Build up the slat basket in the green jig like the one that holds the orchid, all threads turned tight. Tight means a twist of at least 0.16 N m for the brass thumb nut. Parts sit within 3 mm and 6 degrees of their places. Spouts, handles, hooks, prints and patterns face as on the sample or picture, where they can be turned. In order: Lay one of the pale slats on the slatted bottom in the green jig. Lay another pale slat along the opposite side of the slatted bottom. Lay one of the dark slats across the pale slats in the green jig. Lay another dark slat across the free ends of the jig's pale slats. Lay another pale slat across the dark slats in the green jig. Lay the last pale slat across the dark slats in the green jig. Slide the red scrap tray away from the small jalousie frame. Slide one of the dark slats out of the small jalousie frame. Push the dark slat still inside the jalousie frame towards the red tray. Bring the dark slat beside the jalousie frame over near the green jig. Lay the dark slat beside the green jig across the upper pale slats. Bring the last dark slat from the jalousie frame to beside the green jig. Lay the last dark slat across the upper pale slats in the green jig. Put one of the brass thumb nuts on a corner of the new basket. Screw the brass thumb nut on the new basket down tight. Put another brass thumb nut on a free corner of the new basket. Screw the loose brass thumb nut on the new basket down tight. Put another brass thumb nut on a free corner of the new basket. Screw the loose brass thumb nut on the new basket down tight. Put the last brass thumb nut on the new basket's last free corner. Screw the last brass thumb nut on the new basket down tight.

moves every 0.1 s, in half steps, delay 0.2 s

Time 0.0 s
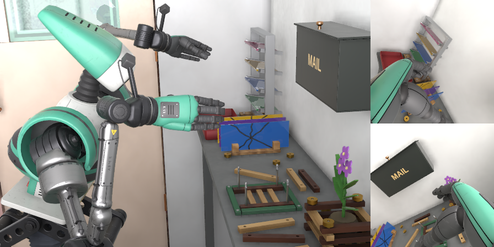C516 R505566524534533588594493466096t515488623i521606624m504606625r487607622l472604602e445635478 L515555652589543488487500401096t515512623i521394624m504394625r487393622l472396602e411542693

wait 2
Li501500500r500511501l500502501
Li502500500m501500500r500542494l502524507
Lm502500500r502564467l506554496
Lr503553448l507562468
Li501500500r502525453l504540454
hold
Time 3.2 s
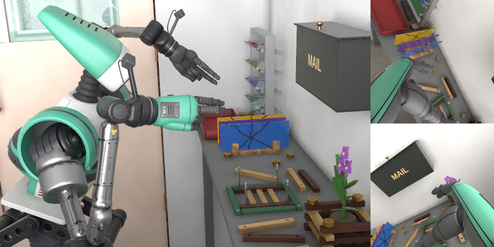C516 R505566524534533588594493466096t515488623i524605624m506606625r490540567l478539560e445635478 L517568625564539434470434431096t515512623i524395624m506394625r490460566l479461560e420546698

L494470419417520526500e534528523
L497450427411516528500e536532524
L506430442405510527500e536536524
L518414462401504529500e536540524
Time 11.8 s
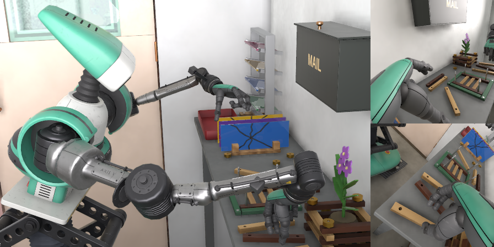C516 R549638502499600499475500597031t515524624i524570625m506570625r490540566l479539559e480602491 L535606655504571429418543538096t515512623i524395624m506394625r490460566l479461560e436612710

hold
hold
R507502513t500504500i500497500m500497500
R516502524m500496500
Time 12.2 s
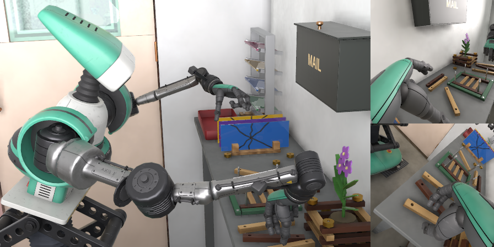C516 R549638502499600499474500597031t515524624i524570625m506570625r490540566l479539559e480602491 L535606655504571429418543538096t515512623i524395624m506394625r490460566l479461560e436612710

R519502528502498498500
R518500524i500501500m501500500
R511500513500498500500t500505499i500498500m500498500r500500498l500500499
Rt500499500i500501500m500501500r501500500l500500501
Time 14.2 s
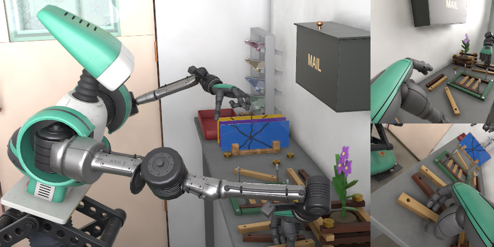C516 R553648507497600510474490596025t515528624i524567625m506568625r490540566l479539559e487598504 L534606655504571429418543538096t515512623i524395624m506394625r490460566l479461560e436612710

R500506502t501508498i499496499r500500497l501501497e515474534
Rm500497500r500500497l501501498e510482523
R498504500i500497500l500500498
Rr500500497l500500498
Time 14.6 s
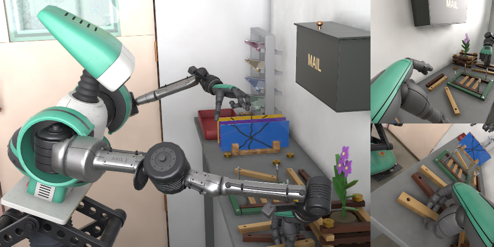C516 R553649507497600509474490596015t515534622i523564624m506564624r490540562l479540556e489594508 L535606655504570429418543538096t515512623i524395624m506394625r490460566l479461560e436612710

R500504500t501505499i500497499m500497499l500500498
Ri500496499r500501497l500501498e491526473
Rl500501498e485534464
Rr500501498
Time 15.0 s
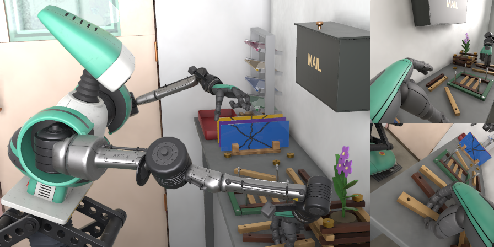C516 R553649507497600509474490596014t516534622i523563624m506564624r490540559l478540553e488595507 L535606655504570429418543538096t515512623i524395624m506394625r490460566l479461560e436612710

R498504500r500501498l500501498
Rm500497499
Rr500501499
R500500500
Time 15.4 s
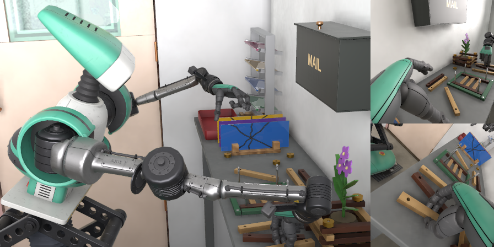C516 R553649507497600509474490596014t516534622i524563625m506564624r490541557l478541551e487598503 L535606655504570429418543538096t515512623i524395624m506394625r490460566l479461560e436612710

R500484500t500504500r500502500e509482513
R502468500502502502500t500503500i500497500m500498500e498490498
R497466508502510500500t500504500e477530452
R489478513500516502500t501505499e455560425
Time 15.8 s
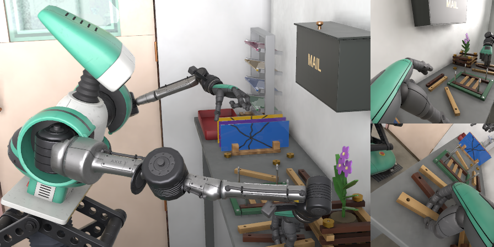C516 R554645508497599510475489596015t515533623i524562625m506563624r490543556l478542551e487596504 L535606655504570429418543538096t515512623i524395624m506394625r490460566l479461560e436612710

R482476516500518500500t501506499m500497499e454550433
R480480518500518500500i499497499
R486478519502518500500
R481482526502524500500i499496499m499496499
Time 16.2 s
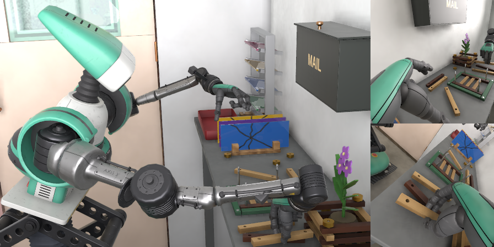C516 R551641510497599510485490598014t516533624i524563625m507563625r490543556l478542551e478607491 L535606655504571429418543538096t515512623i524395624m506394625r490460566l479461560e436612710

R470478541500538500500
R458476556500548500500t501506498l500500501
R453478568500554500500m500498499
R451480574502556502500
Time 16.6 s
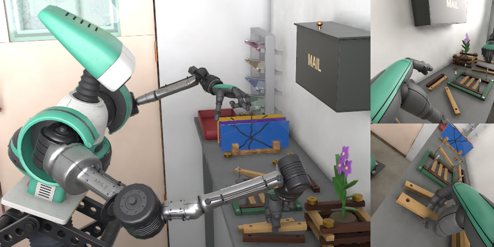C516 R547637517500600509507491599014t516533624i523562625m506562625r490543556l478542551e467614481 L535606655503570429418542538096t515512623i524395624m506394625r490460566l479461560e436612710

R452482578502558502500
R458482582502558500500
R466482585502558500500
R474482586502558500500
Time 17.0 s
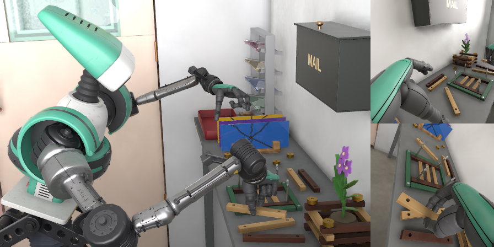C516 R537633533503600508547491588014t516533624i523562625m506563625r490543556l478542551e456618473 L535606655503570429418543538096t515512623i524395624m506394625r490460566l479461560e436612710

R483482589500558500500
R493482590500558502500
R504480589502558502500
R510482587502558500500
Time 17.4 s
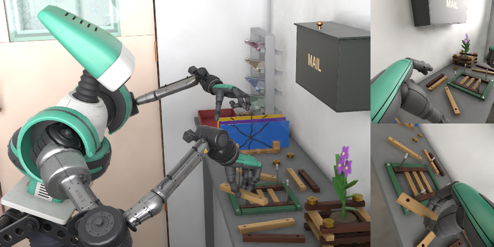C516 R532630551507600506579491561014t516533624i523562625m506563625r490543556l478542551e461618477 L535606655504571429418543538096t515512623i524395624m506394625r490460566l479461560e436612710

R514484584500556500500
R513488576498552500500
R509496555498540500500
R505504535500526500500
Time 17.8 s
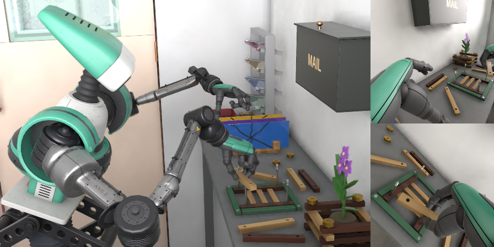C516 R535626569508600503597492524014t516533624i523562625m506563625r490543556l478542551e477618495 L535606655504571429418543538096t515512623i524395624m506394625r490460566l479461560e436612710

R503504514
hold
R500500500500500500500
hold
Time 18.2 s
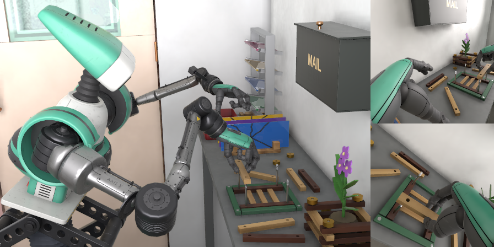C516 R536626576508600501599492508014t516533624i523562625m506563625r490543556l478542551e480618501 L535606655504571429418543538096t515512623i524395624m506394625r490460566l479461560e436612710

hold
R498500502500500504500
R498502504499500508500
R500504504
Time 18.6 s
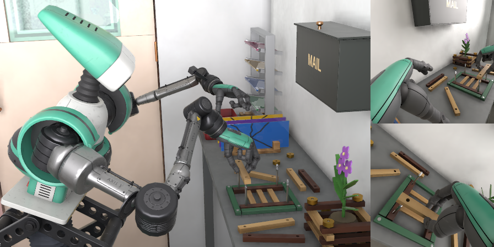C516 R536627576508600501599492508014t516533624i523562625m506563625r490543556l478542551e480618501 L535606655504571429418543538096t515512623i524395624m506394625r490460566l479461560e436612710

R500508502
R500512500e499500494
R500512498
hold
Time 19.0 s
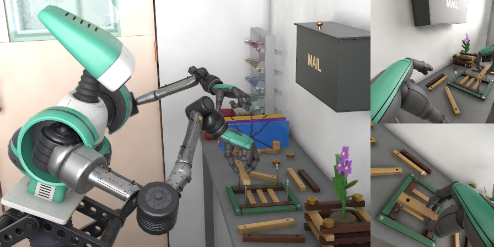C516 R535629576505600501600495508014t516533624i523562625m506563625r490543556l478542551e481618502 L535606655504570429418543538096t515512623i524395624m506394625r490460566l479461560e436612710

hold
hold
R498500500
hold
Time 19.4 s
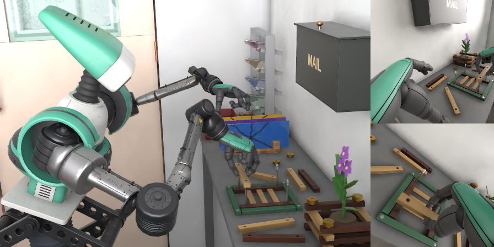C516 R535629576505600501600495508014t516533624i523562625m506563625r490543556l478542551e481618501 L535606655504570429418543538096t515512623i524395624m506394625r490460566l479461560e436612710

R500512500
R500530500
R500548500t500507498i500497499r500499500l501500500
R498558500
R498552500
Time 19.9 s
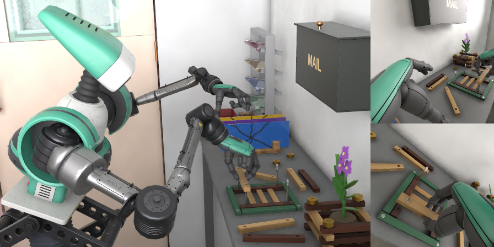C516 R535635576505600501600495508014t516533624i523562625m506563625r490543556l478542551e479621500 L535606655504571429418543538096t515512623i524395624m506394625r490460566l479461560e436612710

R500540500
R500526500
R500514500t500506499m500498500
Rt500503500i500499500m500499500
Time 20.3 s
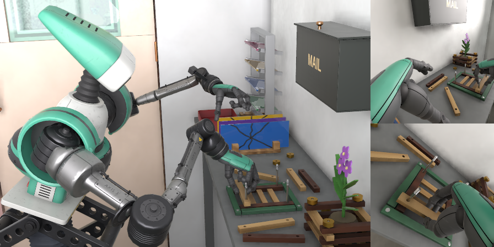C516 R535644576505600501600495508014t516533624i524562625m506563625r490543556l478542551e476625499 L535606655504571429418543538096t515512623i524395624m506394625r490460566l479461560e436612710

R498498500t500499500i500501500m500501500
hold
R500498500t500498500i500502500m500502500
Rt500498500i500502500m500502500
R500496500t500496500i500504500m500504500
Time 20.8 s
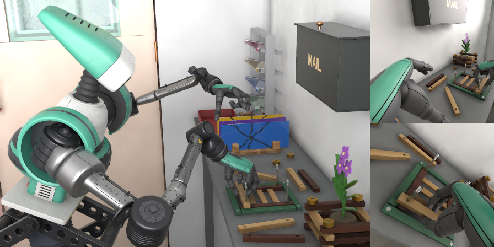C516 R535645576505600501600495508018t516531624i524564625m506565625r490543556l478542551e476625499 L535606655504571429418543538096t515512623i524395624m506394625r490460566l479461560e436612710

Rt500494500i500505500m500505500r500499502l500499501
Rt500494500r500498507l500498505
Ri500503500r500498506l500499504
R500496498t500497500l500499503 Lt500497501i500506501m500503500
